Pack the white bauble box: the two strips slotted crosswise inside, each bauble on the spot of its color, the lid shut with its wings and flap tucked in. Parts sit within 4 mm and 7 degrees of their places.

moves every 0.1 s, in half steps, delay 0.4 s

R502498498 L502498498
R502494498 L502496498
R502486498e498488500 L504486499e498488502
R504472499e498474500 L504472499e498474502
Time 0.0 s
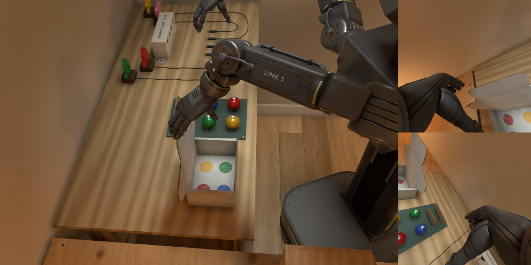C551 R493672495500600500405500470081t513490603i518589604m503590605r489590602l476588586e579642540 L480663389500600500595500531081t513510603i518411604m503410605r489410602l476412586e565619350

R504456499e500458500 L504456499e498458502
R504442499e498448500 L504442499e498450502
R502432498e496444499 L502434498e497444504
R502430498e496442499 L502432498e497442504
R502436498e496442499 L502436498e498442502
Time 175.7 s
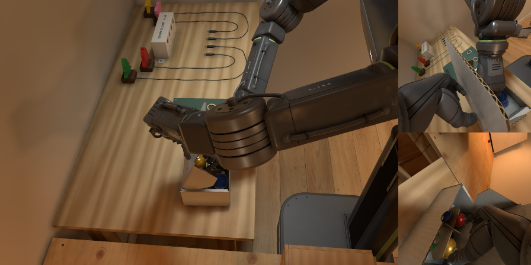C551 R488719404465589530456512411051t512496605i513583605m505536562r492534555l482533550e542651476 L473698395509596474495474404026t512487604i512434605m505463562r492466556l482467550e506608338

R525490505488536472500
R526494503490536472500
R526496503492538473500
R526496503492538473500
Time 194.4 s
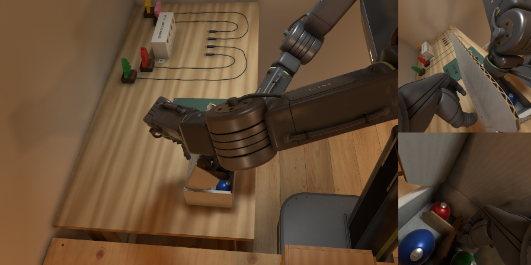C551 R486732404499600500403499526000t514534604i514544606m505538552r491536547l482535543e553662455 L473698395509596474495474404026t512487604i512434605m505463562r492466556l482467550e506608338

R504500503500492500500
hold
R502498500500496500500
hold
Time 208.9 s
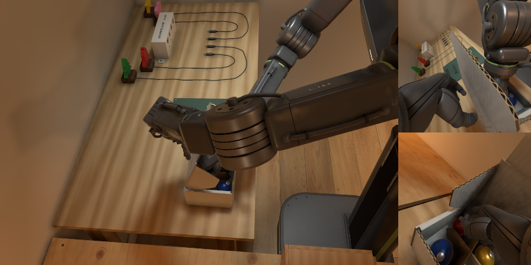C551 R485728389500599486402498482000t528566579i524592602m504534554r492531549l482531546e550661457 L473698395509596474495474404026t512487604i512434605m505463562r492466556l482467550e506608338

R502512498
R502510500
R504506501
R506504501e496496499
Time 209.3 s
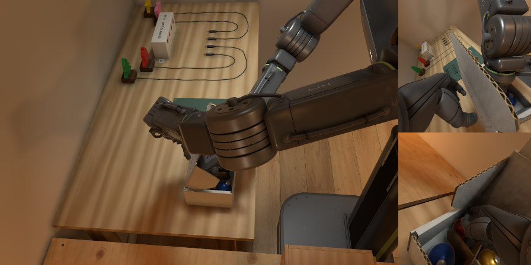C551 R484731389500599487402498482000t528566579i524592602m504534554r492531549l482531546e550661454 L473698395509596474495474404026t512487604i512434605m505463562r492466556l482467550e506608338

R510500499
hold
R510498501
R510498501
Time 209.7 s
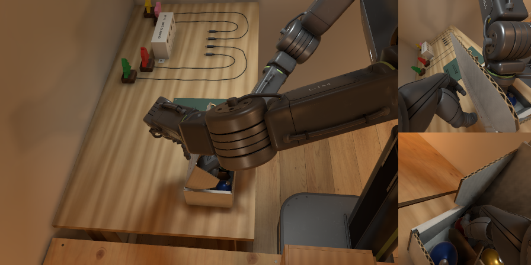C551 R484733388500599487402498482000t528566579i524592602m504534554r492531549l482531546e550661453 L473698395509596474495474404026t512487604i512434605m505463562r492466556l482467550e506608338

R510498501
R510496499
R510496501
R510498501
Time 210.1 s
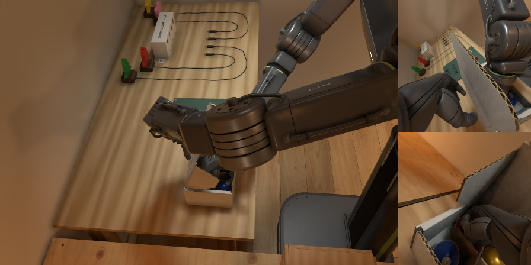C551 R485733388500599487402498482000t528566579i524592602m504534554r492531549l482531546e550661454 L473698395509596474495474404026t512487604i512434605m505463562r492466556l482467550e506608338

R510498503
R510498503
R510496503
hold
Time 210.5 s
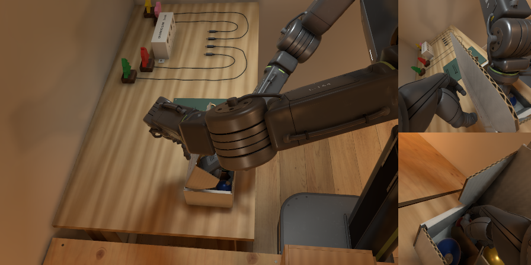C551 R486733388500599487402498482000t528566579i524593602m504534554r492531549l482531546e551661455 L473698395509596474495474404026t512487604i512434605m505463562r492466556l482467550e506608338

R507496505
R507496505
R507496507
R505496507
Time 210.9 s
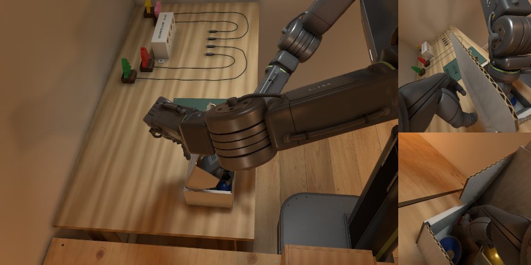C551 R487732388500599487402498482000t528566579i524593602m504534554r492531549l482531546e552662456 L473698395509596474495474404026t512487604i512434605m505463562r492466556l482467550e506608338

R505498509
R505498507
R505496507
R505496507
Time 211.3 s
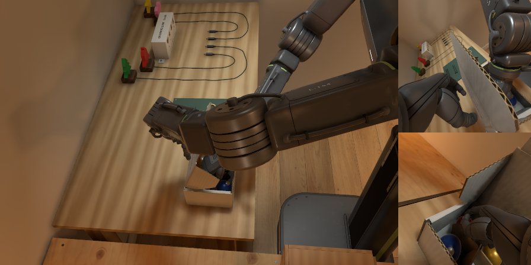C551 R488732389500599487402498482000t528566579i524593602m504534554r492531549l482531546e552662457 L473698395509596474495474404026t512487604i512434605m505463562r492466556l482467550e506608338

R505496507
R503498506
R503496506
R503496506
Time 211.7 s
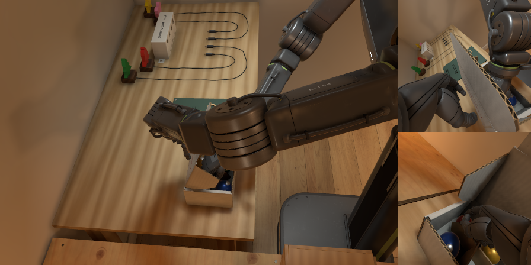C551 R488732390500599487402498482000t528566579i524593602m504534554r492531549l482531546e553662458 L473698395509596474495474404026t512487604i512434605m505463562r492466556l482467550e506608338

R503496506
R503498506
hold
R503498504
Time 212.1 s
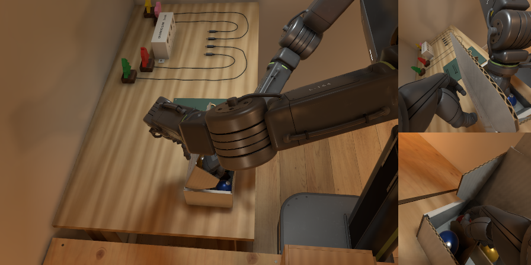C551 R489731391500599487402498482000t528566579i524593602m504534554r492531549l482531546e553662460 L473698395509596474495474404026t512487604i512434605m505463562r492466556l482467550e506608338

R504496501
R504492497
R508486497
R514482500
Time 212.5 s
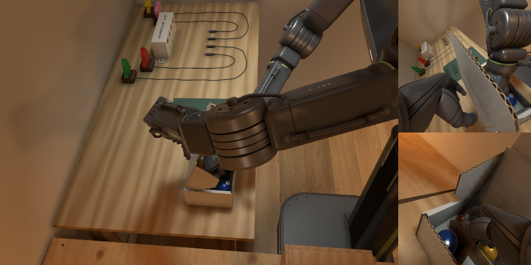C551 R489731392500599487402498482000t528566579i524593602m504534554r492531549l482531546e553662460 L473698395509596474495474404026t512487604i512434605m505463562r492466556l482467550e506608338

R519480507500500498500
R524480513499500496500
R527484526497500494500
R530488534495500489500
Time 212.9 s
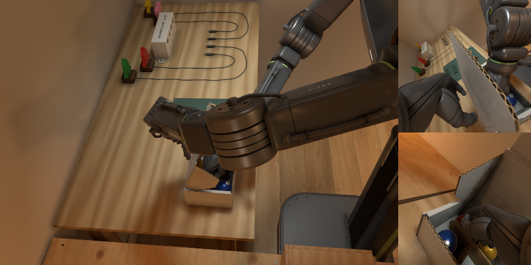C551 R489730391500599487402498482000t528566579i524593602m504534554r492531549l482531546e554662461 L473698395509596474495474404026t512487604i512434605m505463562r492466556l482467550e506608338

R529492538494500487500e503494549
R525492536494500487500
R517494524
R510496513
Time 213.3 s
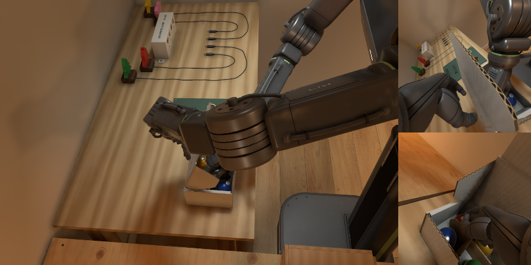C551 R493727394502599486402500482000t528566579i524593602m504534554r492531549l482531546e555663466 L473698395509596474495474404026t512487604i512434605m505463562r492466556l482467550e506608338

hold
hold
hold
R502500488500498498500
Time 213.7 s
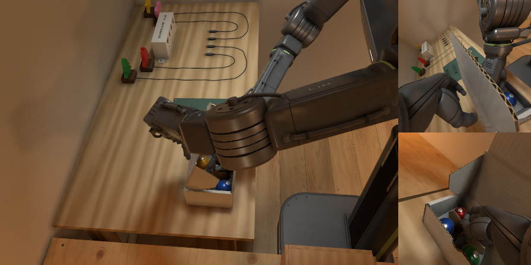C551 R496726399508598483402505482000t528566579i524593602m504534554r492531549l482531546e556662472 L473698395509596474495474404026t512487604i512434605m505463562r492466556l482467550e506608338

R501502476501496496500
R499504466501494496500
R499506464501494496500
R498506469501496496500
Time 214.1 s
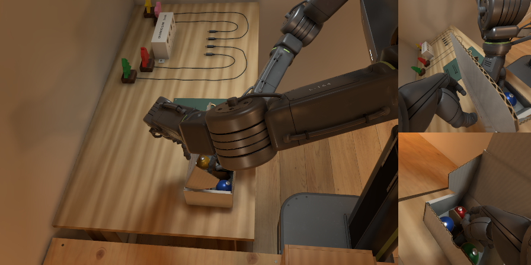C551 R497726399509598483402506481000t528566579i524593602m504534554r492531549l482531546e556662472 L473698395509596474495474404026t512487604i512434605m505463562r492466556l482467550e506608338

R499510480
R498512488
R499512494
R499510496
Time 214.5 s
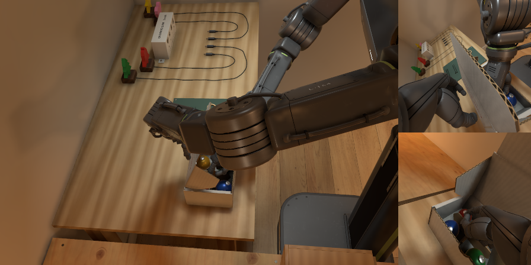C551 R496727393512598483403508479000t528566579i524593602m504534554r492531549l482531546e554662467 L473698395509596474495474404026t512487604i512434605m505463562r492466556l482467550e506608338

R498508502
R498504502
R497500504
R496498503
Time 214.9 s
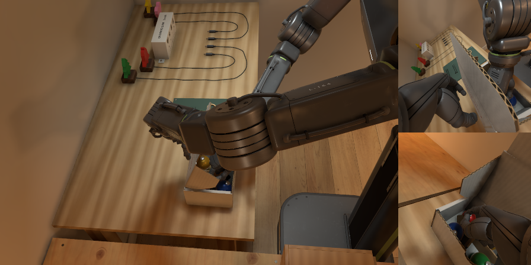C551 R496729392513598484403509478000t528566579i524593602m504534554r492531549l482531546e553662465 L473698395509596474495474404026t512487604i512434605m505463562r492466556l482467550e506608338

R495496505
hold
R497496504
R497496504
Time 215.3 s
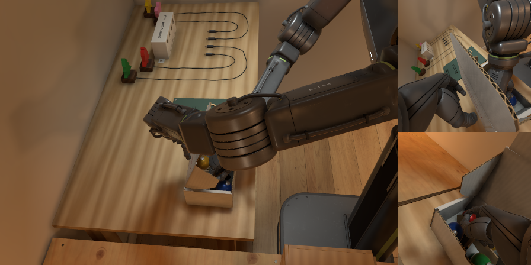C551 R495730392513598484403509478000t528566579i524593602m504534554r492531549l482531546e553662464 L473698395509596474495474404026t512487604i512434605m505463562r492466556l482467550e506608338

R495496505
hold
R495498505
R495498505
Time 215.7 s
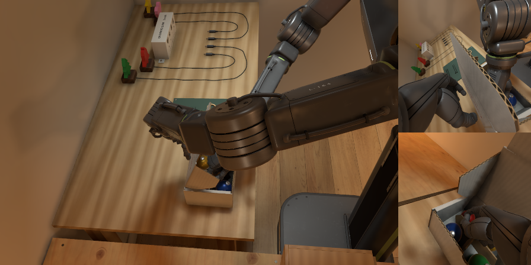C551 R494729392513598483403509478000t528566579i524593602m504534554r492531549l482531546e552661464 L473698395509596474495474404026t512487604i512434605m505463562r492466556l482467550e506608338

R495496505
hold
R497496504
R497498504
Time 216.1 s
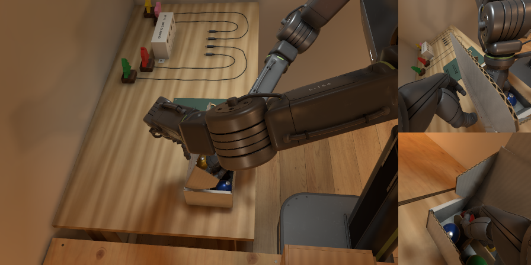C551 R493729393513598484403509478000t528566579i524593602m504534554r492531549l482531546e552661465 L473698395509596474495474404026t512487604i512434605m505463562r492466556l482467550e506608338

R495498505
hold
R496498503
R497498504
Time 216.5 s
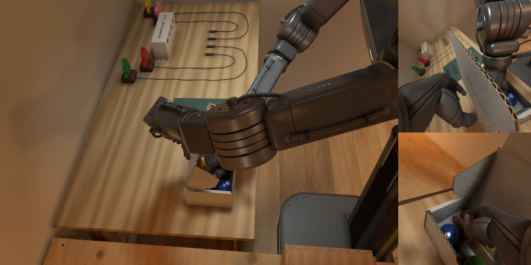C551 R492729394513598484403509478000t528566579i524593602m504534554r492531549l482531546e552661465 L473698395509596474495474404026t512487604i512434605m505463562r492466556l482467550e506608338

R497498504
R497498504
R497498504
hold
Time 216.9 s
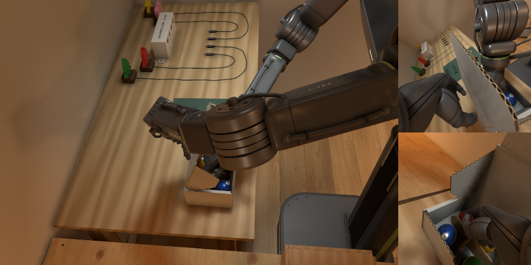C551 R491729394513598483403509478000t528566579i524593602m504534554r492531549l482531546e551661465 L473698395509596474495474404026t512487604i512434605m505463562r492466556l482467550e506608338

hold
R506496501
R512494500
R520490503
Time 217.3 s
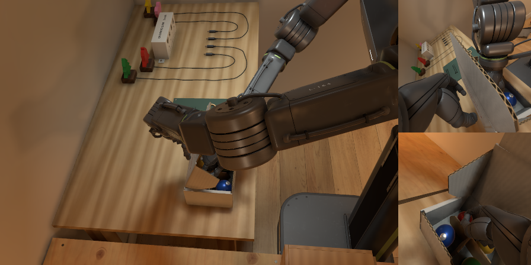C551 R491729395513598484403509478000t528566579i524593602m504534554r492531549l482531546e551660465 L473698395509596474495474404026t512487604i512434605m505463562r492466556l482467550e506608338

R523486507
R528484514500500502500
R530484520498502502500e514502534
R531488526497504504500e519502539
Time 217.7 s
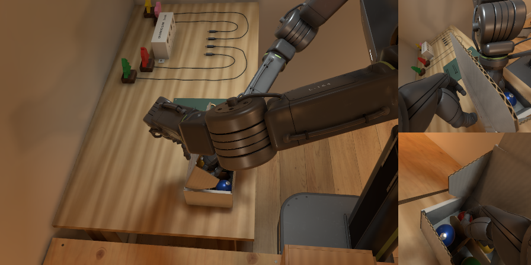C551 R492728395513598484403509478000t528566579i524593602m504534554r492531549l482531546e551661466 L473698395509596474495474404026t512487604i512434605m505463562r492466556l482467550e506608338

R529490526497504506500
R521494521
hold
R505498505
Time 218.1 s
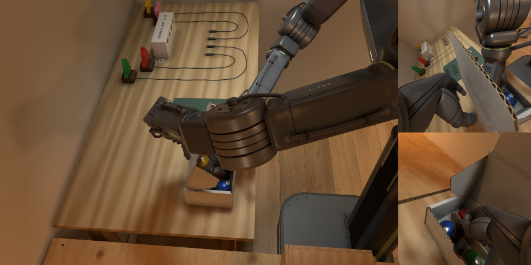C551 R496726398511598483402507480000t528566579i524593602m504534554r492531549l482531546e554661471 L473698395509596474495474404026t512487604i512434605m505463562r492466556l482467550e506608338

hold
hold
R501486492
R500474484502496500500
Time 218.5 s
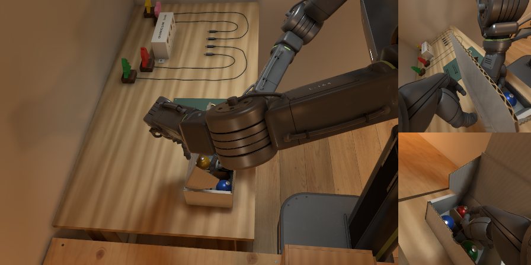C551 R498725400509598482402506480000t528566579i524593602m504534554r492531549l482531546e557662474 L473698395509596474495474404026t512487604i512434605m505463562r492466556l482467550e506608338

R496466473502486500500
R492464467504476501500
R492470469506472501500
R494476473506474501500
R496484483504482501500
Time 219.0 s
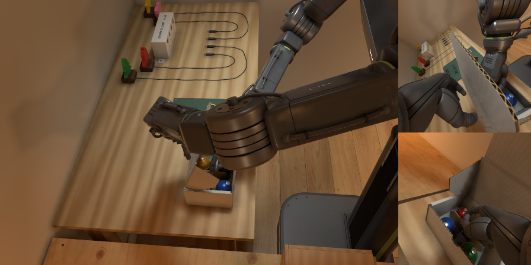C551 R498722398510598483403506478000t528566579i524593602m504534554r492531549l482531546e555661474 L473698395509596473495474404026t512487604i512434605m505463562r492466556l482467550e506608338

hold
hold
hold
R502498500
